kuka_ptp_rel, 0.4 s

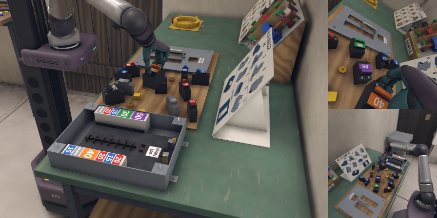R joints 50 43 28 68 18 78 -103, 550 -202 168, 0 0 -100, 33 94 0, 36, tips 16 21 124, 24 72 125, 7 73 125, -10 42 56, -22 42 51. Torso joints 669. Base. Camera 850 -1158 672, -22 80 -56, 96 27 1

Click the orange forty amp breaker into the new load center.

PTP_REL {A1 3.88, A2 -5.83, A3 -2.83, A4 6.52, A5 5.36, A6 -10.11, A7 10.35}
GRIP(21.4)
